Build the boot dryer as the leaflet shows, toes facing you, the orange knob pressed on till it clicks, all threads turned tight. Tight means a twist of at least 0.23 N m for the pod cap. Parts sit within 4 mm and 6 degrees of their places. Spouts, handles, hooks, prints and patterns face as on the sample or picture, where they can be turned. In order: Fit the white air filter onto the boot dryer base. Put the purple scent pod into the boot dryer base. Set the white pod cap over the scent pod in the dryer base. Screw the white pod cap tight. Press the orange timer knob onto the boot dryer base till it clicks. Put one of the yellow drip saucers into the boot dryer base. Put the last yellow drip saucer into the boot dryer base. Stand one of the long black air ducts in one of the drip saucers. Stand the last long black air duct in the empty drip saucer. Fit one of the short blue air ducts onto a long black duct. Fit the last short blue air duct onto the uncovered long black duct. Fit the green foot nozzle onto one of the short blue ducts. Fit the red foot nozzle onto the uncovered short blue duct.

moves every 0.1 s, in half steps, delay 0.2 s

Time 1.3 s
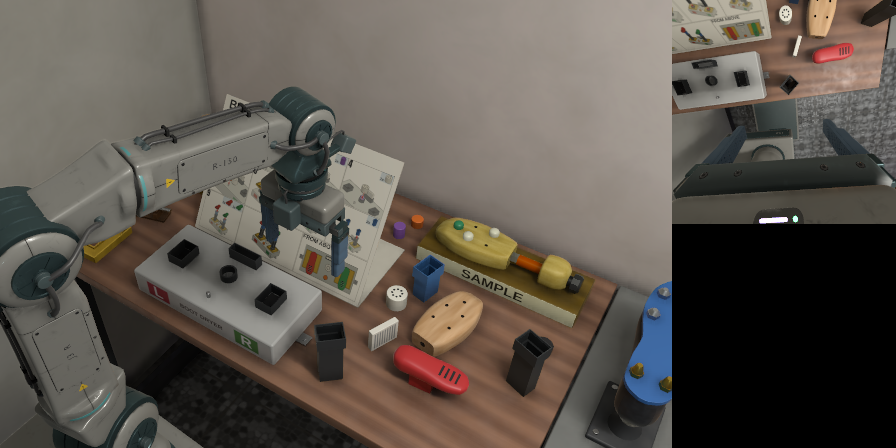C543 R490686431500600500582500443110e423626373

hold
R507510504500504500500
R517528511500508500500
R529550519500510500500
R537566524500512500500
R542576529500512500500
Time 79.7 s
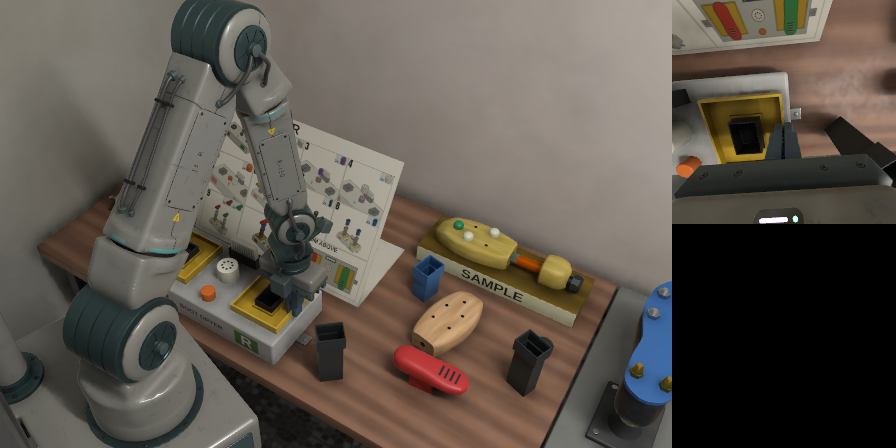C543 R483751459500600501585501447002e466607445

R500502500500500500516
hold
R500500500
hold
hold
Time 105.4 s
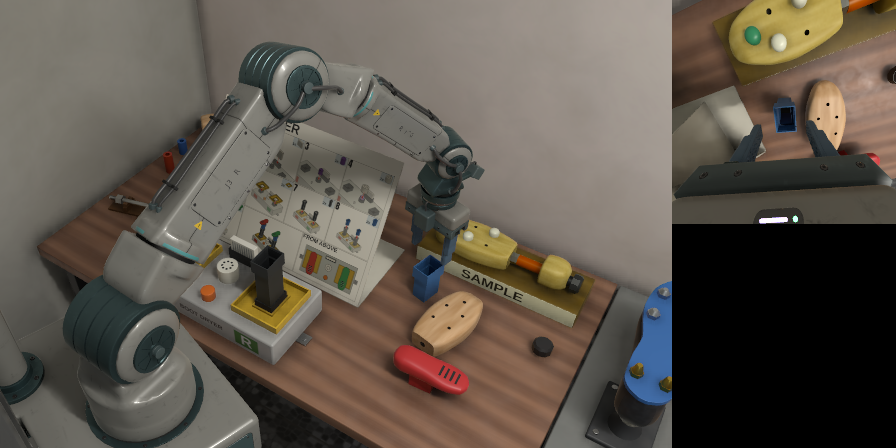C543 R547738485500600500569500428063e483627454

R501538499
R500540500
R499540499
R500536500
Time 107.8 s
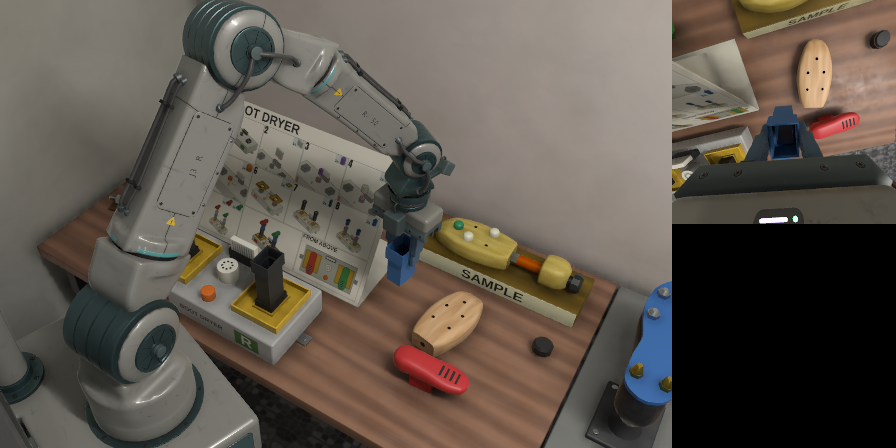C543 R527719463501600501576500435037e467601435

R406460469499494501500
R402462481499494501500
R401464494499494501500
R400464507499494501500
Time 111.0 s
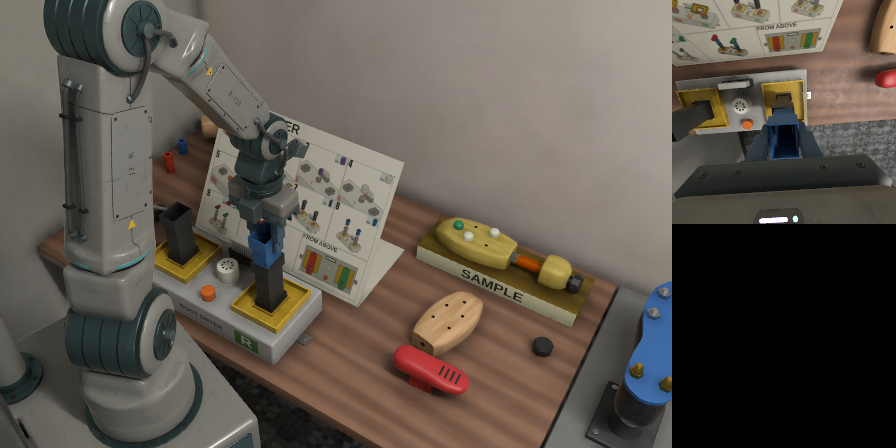C543 R472715465499600500585501447037e442588419

R500510497
hold
hold
R501506499497500500515
R501502499
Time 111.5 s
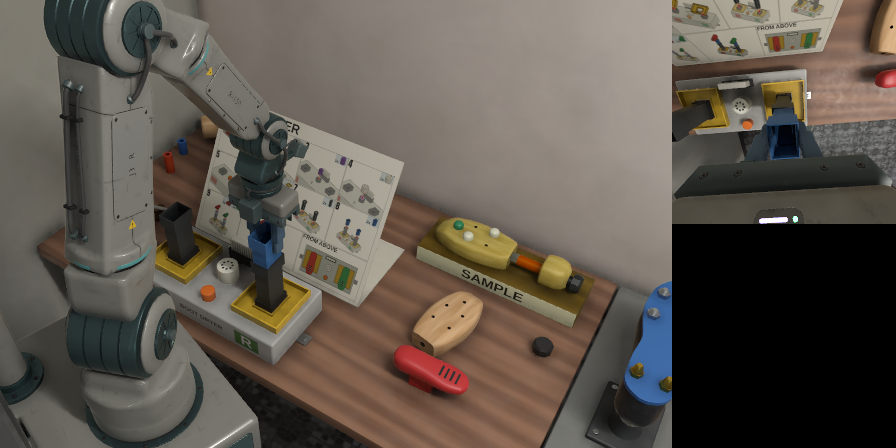C543 R472715465499600500584501447037e442588418

R500500500
R499498499500500500500
hold
hold
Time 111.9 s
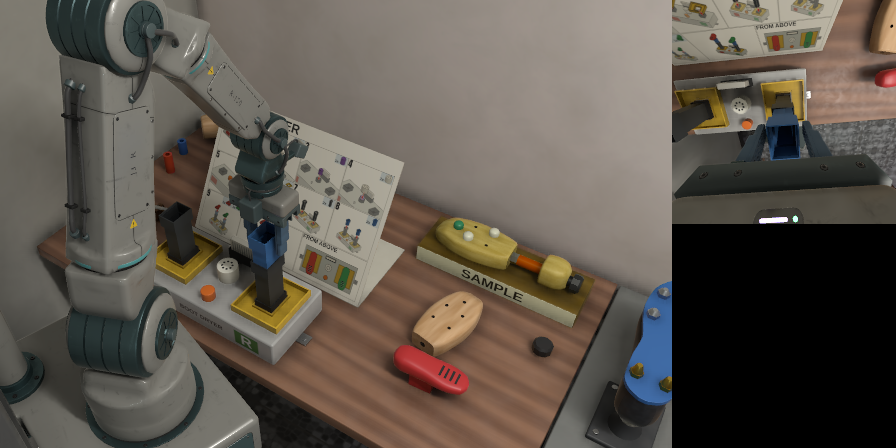C543 R472715465499600499585500447052e442588418

hold
hold
R500480500
R503458503
R509442511
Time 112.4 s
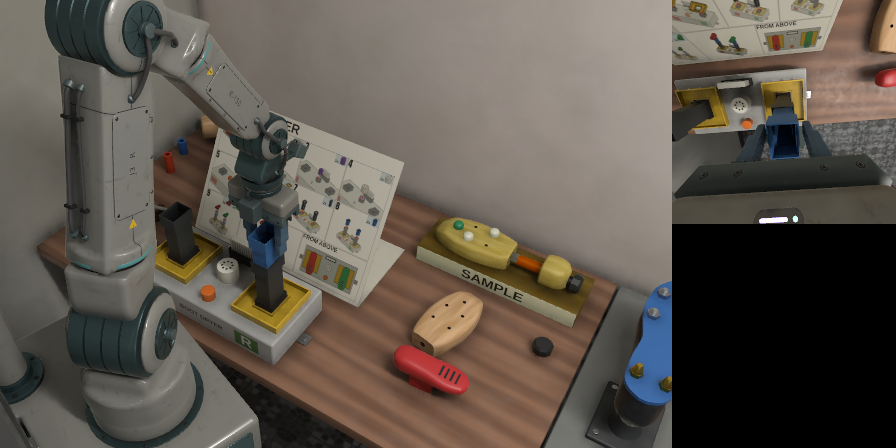C543 R472714465499600499585500447052e442588417

R518436525
R534446549
R546460565
R547470567
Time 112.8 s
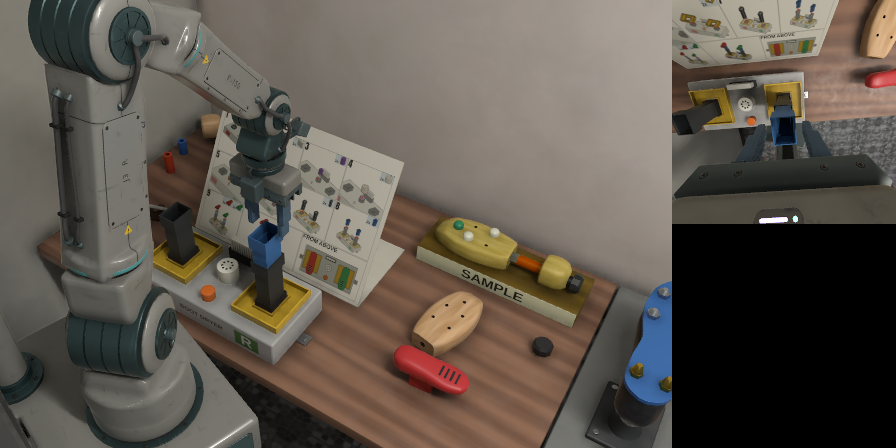C543 R475702469499600499585500447052e441586412

R543474560e505514547
R532478544
R522486532
R512494517
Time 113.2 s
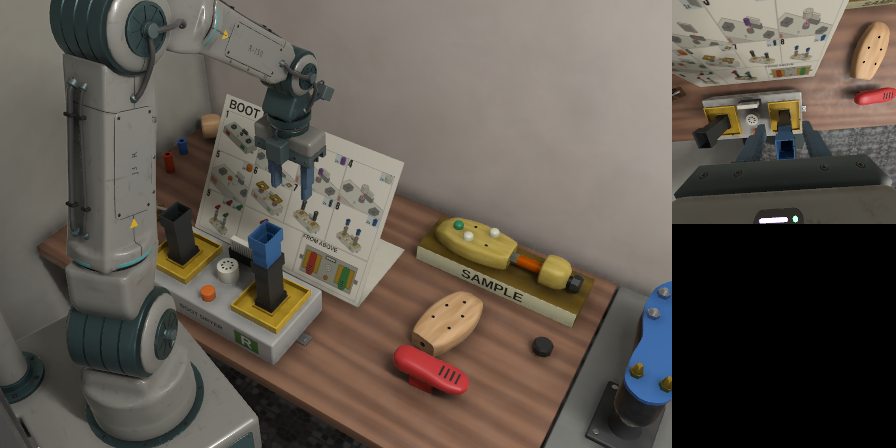C543 R484695482499600499585500447052e443590422

R504498504
hold
hold
hold
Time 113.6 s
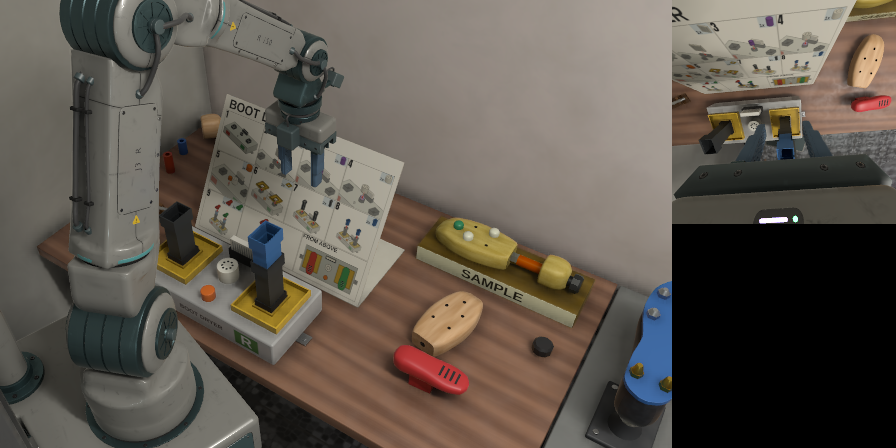C543 R486694485499600499585500447052e443590424

B501500505
B503500515
B504500528
R499500501 B505500541
R496500502 B507500550
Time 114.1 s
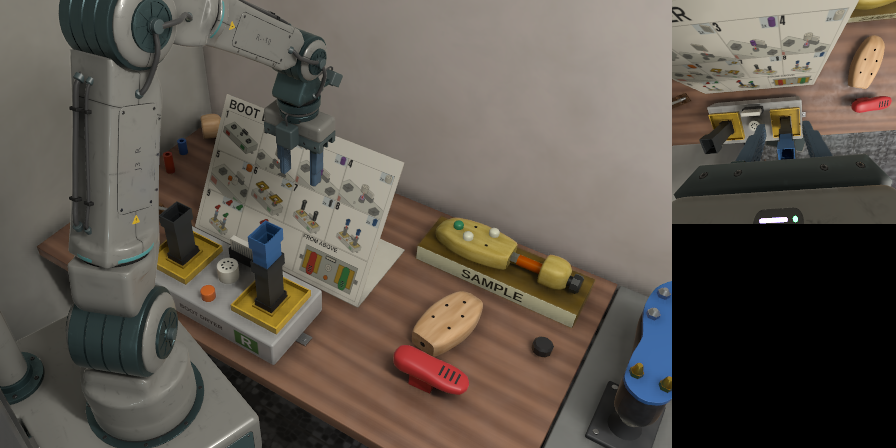C543 R485693487499600499586500448052e443590425

B509500558
B510501566
B510501574
B511501580
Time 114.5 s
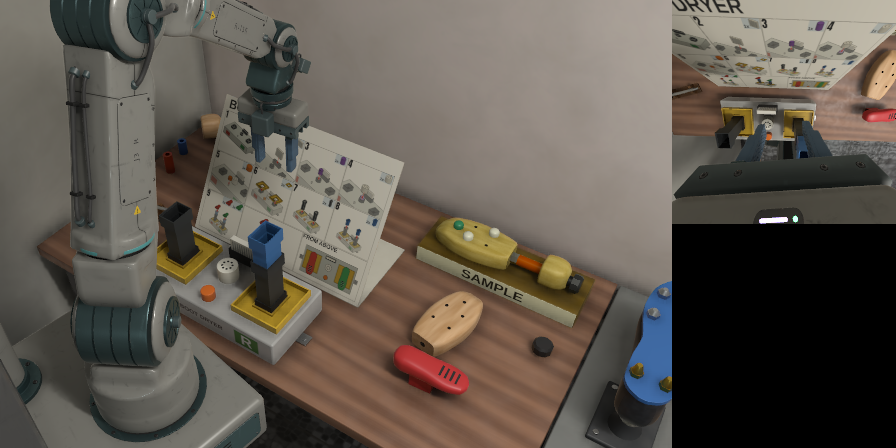C543 R470694497499600499592500461052e438590430

R499500499500498500500 B512501583
R500500500 B512501584
B512501585
B512501583
